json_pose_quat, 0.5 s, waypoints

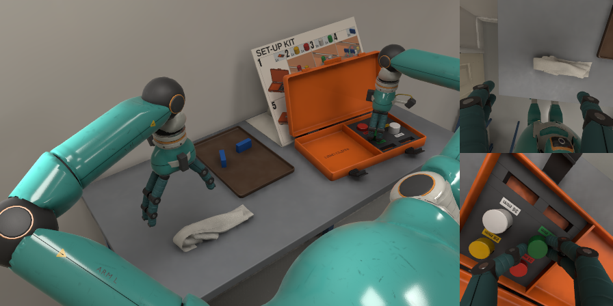R 419 -564 36, 1 2 -100, -47 88 2, 27, tips 0 -22 145, 12 22 147, -12 22 146. L 428 99 170, 0 0 -100, 0 -100 0, 126, tips 0 75 145, 12 -74 147, -12 -74 147. Base. Camera -138 377 744, 65 -47 -60, -62 -79 -5
{"right": {"position": [0.419, -0.564, 0.036], "rotation": [0.007, -0.244, 0.970, 0.011], "gripper": 0.027, "thumb": [0.000, -0.022, 0.145], "index": [0.012, 0.022, 0.147], "middle": [-0.012, 0.022, 0.146]}, "left": {"position": [0.428, 0.099, 0.170], "rotation": [0.000, -1.000, 0.000, 0.000], "gripper": 0.126, "thumb": [0.000, 0.075, 0.145], "index": [0.012, -0.074, 0.147], "middle": [-0.012, -0.074, 0.147]}, "base": [0.000, 0.000, 0.000]}

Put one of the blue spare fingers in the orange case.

{"right": {"position": [0.425, -0.553, 0.069], "gripper": 0.025, "thumb": [0.000, -0.020, 0.145], "index": [0.012, 0.020, 0.146], "middle": [-0.012, 0.021, 0.147]}, "left": {"position": [0.428, 0.099, 0.171]}}
